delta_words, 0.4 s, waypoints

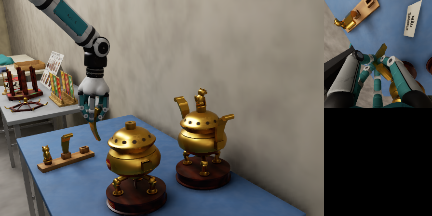R -268 370 1195, -16 99 -3, 67 9 -74, 16, tips 0 -20 145, 9 -2 145, 10 10 145, -9 10 144, -9 -2 146. Base. Camera 587, -2 28 96, 100 6 0

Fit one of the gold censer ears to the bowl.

R right 24 up 19 near 30 tipnear 6 ccw 27 tipright 5 close 15t500517490i473503480m480483482r517486486l532501476 B500500500
